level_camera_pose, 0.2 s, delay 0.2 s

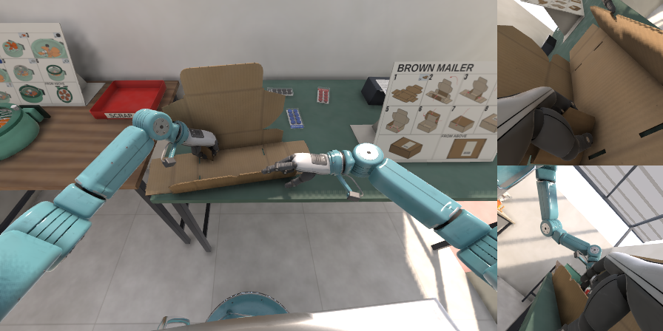R 82 447 297, -68 73 3, -73 -68 3, 57, tips 15 -2 124, 15 96 125, 6 44 74. L -142 495 423, -7 98 17, -89 1 -45, 0, tips 17 -39 122, 21 -55 119, 4 -50 112. Base. Camera 512, 0 79 61, 100 0 0
R521612324432573503427432503057t500500500i500500500m500500500 L464624356493598517411501455000t500500500i500500500m500500500 B500500500

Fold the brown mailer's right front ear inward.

R521613339431572492428431491057i500501500 L464628356492598516411500454000t498493498i500506498
